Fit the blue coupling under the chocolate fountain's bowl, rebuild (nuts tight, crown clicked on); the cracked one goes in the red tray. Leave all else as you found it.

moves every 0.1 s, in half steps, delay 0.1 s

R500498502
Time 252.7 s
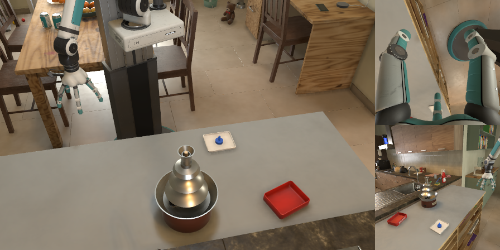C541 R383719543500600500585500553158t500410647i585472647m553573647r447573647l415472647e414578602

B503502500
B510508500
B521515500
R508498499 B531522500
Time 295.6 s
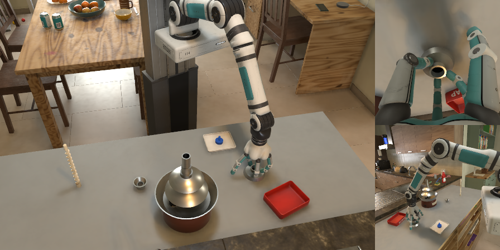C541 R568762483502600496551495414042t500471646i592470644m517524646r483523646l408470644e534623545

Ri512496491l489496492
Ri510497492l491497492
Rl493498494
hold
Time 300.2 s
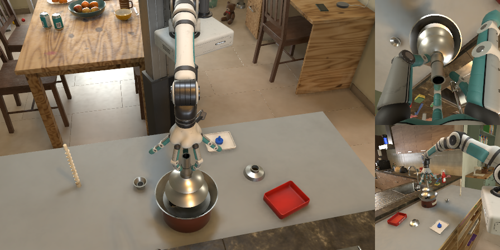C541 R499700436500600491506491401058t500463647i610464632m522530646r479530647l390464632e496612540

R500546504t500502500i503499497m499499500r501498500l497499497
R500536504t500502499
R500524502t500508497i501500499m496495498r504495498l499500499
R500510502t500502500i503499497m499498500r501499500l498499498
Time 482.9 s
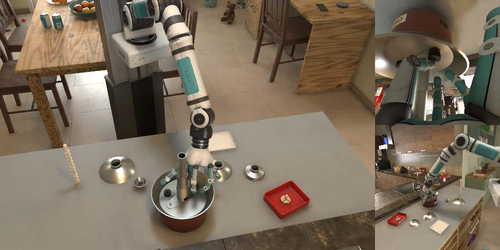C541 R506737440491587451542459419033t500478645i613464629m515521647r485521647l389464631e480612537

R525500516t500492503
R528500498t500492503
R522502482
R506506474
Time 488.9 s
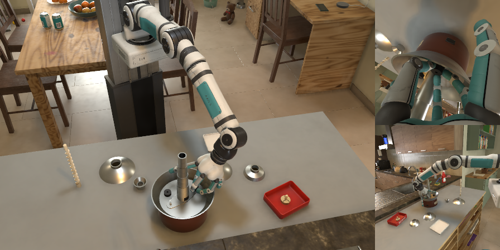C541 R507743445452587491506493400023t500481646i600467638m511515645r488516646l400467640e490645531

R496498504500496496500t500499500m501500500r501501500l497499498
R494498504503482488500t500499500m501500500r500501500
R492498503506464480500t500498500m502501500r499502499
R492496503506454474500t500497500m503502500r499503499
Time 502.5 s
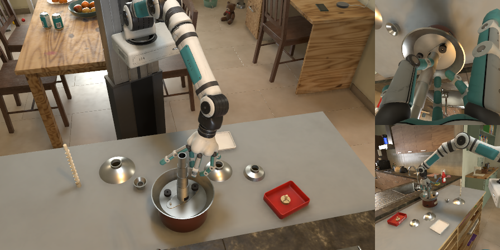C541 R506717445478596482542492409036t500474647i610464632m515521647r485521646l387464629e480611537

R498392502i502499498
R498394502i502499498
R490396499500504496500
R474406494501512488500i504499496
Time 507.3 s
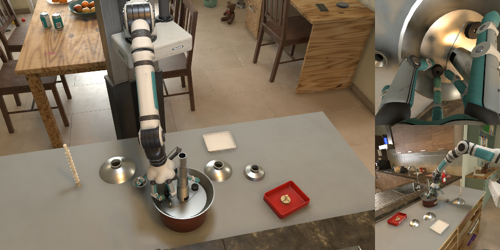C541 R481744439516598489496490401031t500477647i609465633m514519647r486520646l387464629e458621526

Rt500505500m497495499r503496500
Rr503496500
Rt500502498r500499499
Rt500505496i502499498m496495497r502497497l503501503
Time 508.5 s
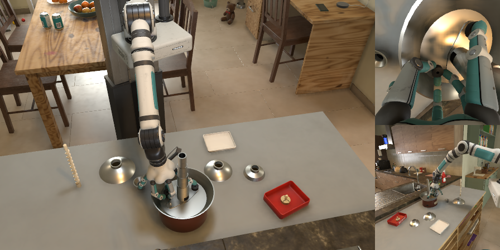C541 R481744439516598490496490401022t500481646i596469642m511516647r488516646l399468639e458621526

R500466496500490500500l507502504
R499480492500478500500m496493496l507502504
R499494488500470500500l507502503
R499498486500468500500
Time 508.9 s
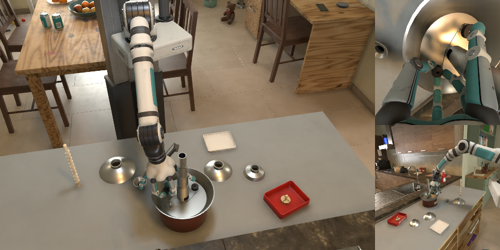C541 R481739437517598491508490401022t500481646i596468642m511515647r488516646l407470643e458619526

R499496486500466500500
R499498488500466500500
R501498488500468500500
R503498488500468500500
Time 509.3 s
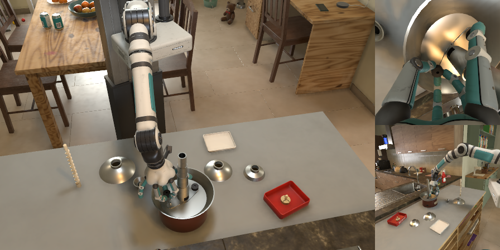C541 R481739434518598496533490406022t500481646i596468642m511515647r488516646l411471645e457625524

R505498486500468500500
R505498486500468500500
R505498488500466500500
R507498491500466500500
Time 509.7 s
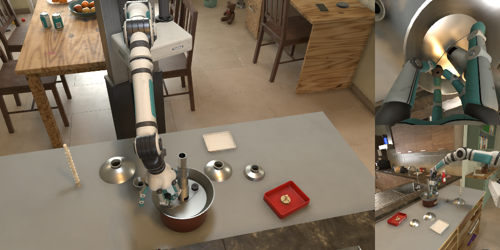C541 R482739431518598500552490415022t500481646i596468642m511515647r488516646l411471645e457632522

R507500491500468500500
R507500491498472500500
R505498492498476498500
R504498496500482498500
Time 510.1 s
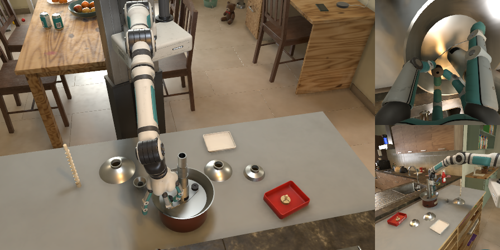C541 R484739428518598505573490432022t500481646i597468642m511515647r488516646l411471645e458641520

R502498498500490500500
hold
hold
R498498504500500500500
hold
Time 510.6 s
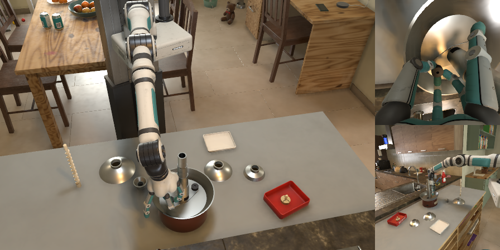C541 R484739427518598506577490437022t500481646i597468642m511515647r488516646l411471645e458646520

R500500504502500502500
R500500504504500504500
R502504504
R500510504500502502500
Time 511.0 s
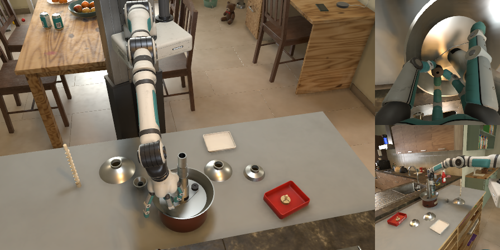C541 R484740428516598508577493437022t500481646i597468642m511515647r488516646l411471645e459648520

R500512506500506500500
R500510504500510500500
R498504502500516500500
R498500504500524500500
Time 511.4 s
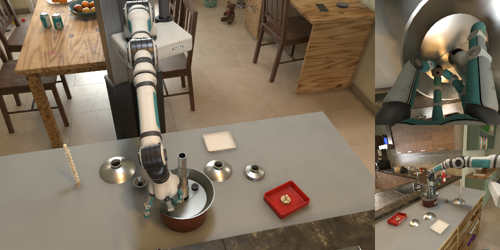C541 R484742428516598507574493433022t500482646i597468642m511515647r489516646l411471645e459650519

R500500504500526500500
R500500504500520500500
R500500504500512500500
hold
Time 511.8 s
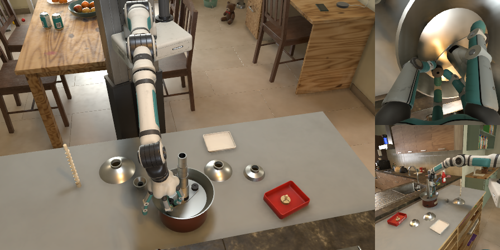C541 R484742428517598505562493422022t500482646i597467642m512515647r489517646l411471645e459646520

hold
Rt500505497i502501499m496494497r501495498
Rt500502499i501500500m499498499r500498499
Rt500499500m500501500r500501500
Rr500501500
Rt500499500i499501501m501501500r499501500
Rt500499500i500500501r499501500
Rt500496500i499501501m502503500r497502500l497499499
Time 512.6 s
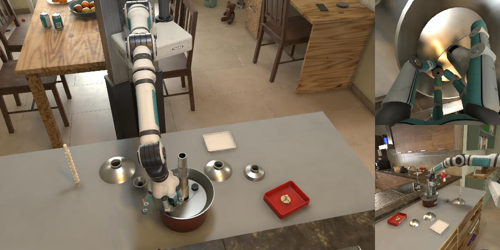C541 R484743428517598505561493421025t500481646i597466641m513517647r489518646l411471645e459645520

Rt500494500i504500497m503504500r496504500l490497495
Ri511499492l487496493
Ri512499492m501502500r498502501l487496492
Ri516498487r500500501l488496492
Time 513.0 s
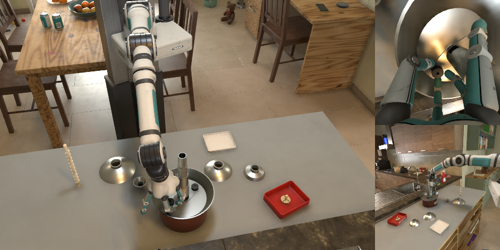C541 R484743428517598505561493421035t500475646i599466640m515520647r485521646l404469641e459645520

Ri513498488l490497493
Ri511498490r500499500l492497493
Ri508499492
Rl498499498
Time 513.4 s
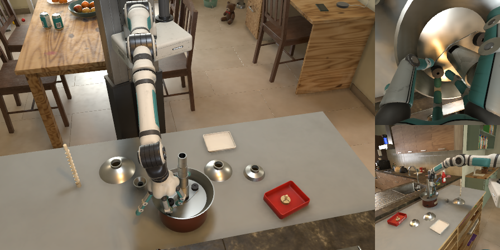C541 R484743428517598505561493421036t500474646i614463627m515521647r485522647l390464632e459645520

Rl496499496
Ri502499497l496499496
R500486502500500500500i501499498l497499497
R500468502498498496500i501499498l496499496
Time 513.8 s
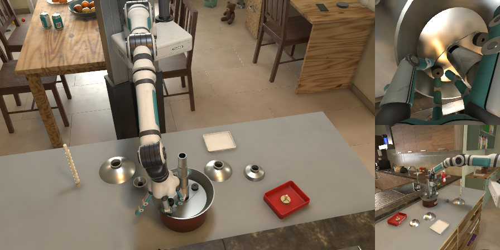C541 R484743428517598504561493421036t500474646i618463624m515521647r485521647l390464632e459645520

R502460500495494490500i502499498l496499496
R502470496489488481500i501500500
R505482492488484475500i499500502
R507488491486482473500
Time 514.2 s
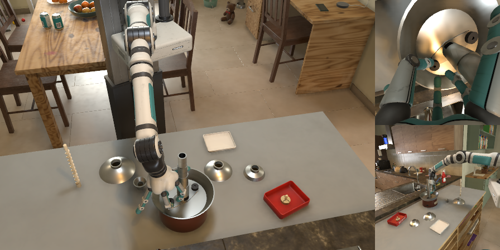C541 R485737427525597501564485425036t500474646i617463625m515521647r485521647l389464631e457638521

R507492487486484475500
R507498487486486477500
R505500486488488479500
R503502490491490485500
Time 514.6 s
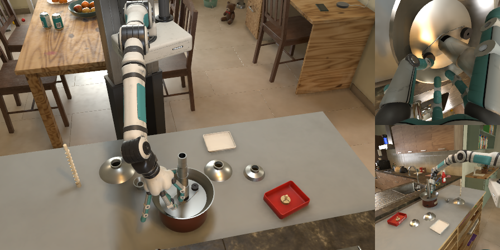C541 R487735424542590495568465436036t500474646i612464630m515521647r485521647l389464631e453638520

R496504496495494492500
R486508501498498496500
R481508513
R488504527
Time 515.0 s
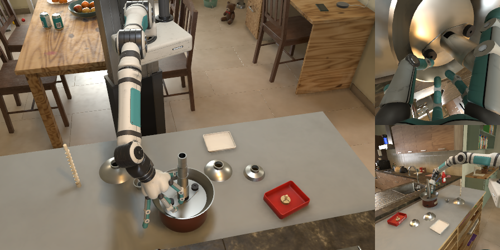C541 R487736422549587494568457441036t500475646i612464630m515521647r485521647l389464631e450641519

R503500532t500496502
R522498526t500495503
R531498509t500494503
R529500488t500494503
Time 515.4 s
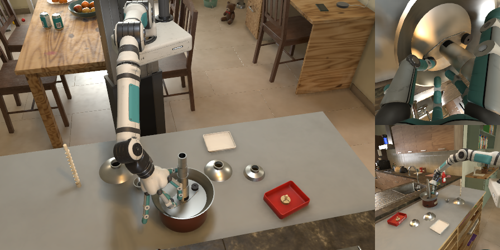C541 R486737426550587494568457441034t500477645i612464630m515521647r485521647l389464631e450634521

R516504477
R500506472
R484508477
R471510492
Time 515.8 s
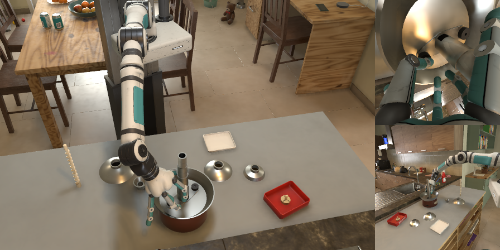C541 R490736423549587495568458441037t500473647i612464630m515521647r485521647l389464631e452641520

R473508512t500496501
R484502529t500493502
R501498534t500491503
R520498528t500490504
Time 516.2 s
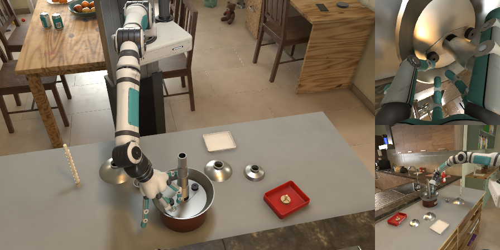C541 R485737424550587494568457441033t500478645i612464630m515521647r485521647l389464631e450638520

R529500510t500491504
R529502490t500492503
R518506477
R500510470
